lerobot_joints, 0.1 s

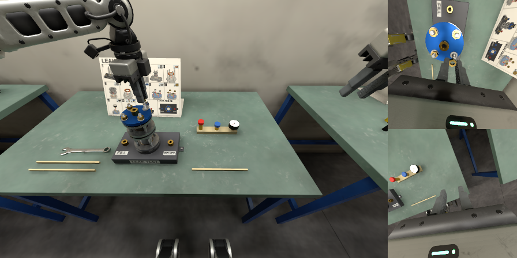R joints 117 78 -88 109 94 -104 -138, 401 -390 1125, 25 -5 -97, -20 -98 0, 29. L joints 108 35 -97 87 -76 95 133, 486 166 1057, 0 0 -100, 99 -14 0, 16. Torso joints 410. Base. Head 0 46. Camera 121 0 1284, 70 0 -72, 0 -100 0
{"right_j1.pos": 116.7, "right_j2.pos": 77.8, "right_j3.pos": -87.8, "right_j4.pos": 108.5, "right_j5.pos": 94.3, "right_j6.pos": -103.9, "right_j7.pos": -138.0, "right_grip.pos": 26, "left_j1.pos": 107.6, "left_j2.pos": 35.3, "left_j3.pos": -96.5, "left_j4.pos": 87.2, "left_j5.pos": -75.9, "left_j6.pos": 94.7, "left_j7.pos": 133.4, "left_grip.pos": 15, "t1.pos": 409.8, "forward.pos": 0.0, "left.pos": 0.0, "turn_left.pos": 0.0, "pan.pos": -0.1, "tilt.pos": 45.8}

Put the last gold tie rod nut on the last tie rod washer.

{"right_j1.pos": 116.7, "right_j2.pos": 77.8, "right_j3.pos": -87.8, "right_j4.pos": 108.5, "right_j5.pos": 94.3, "right_j6.pos": -103.9, "right_j7.pos": -138.1, "right_grip.pos": 26, "left_j1.pos": 107.0, "left_j2.pos": 35.6, "left_j3.pos": -96.9, "left_j4.pos": 87.0, "left_j5.pos": -76.5, "left_j6.pos": 94.1, "left_j7.pos": 133.8, "left_grip.pos": 11, "t1.pos": 409.8, "forward.pos": 0.0, "left.pos": 0.0, "turn_left.pos": 0.0, "pan.pos": 0.0, "tilt.pos": 45.8}
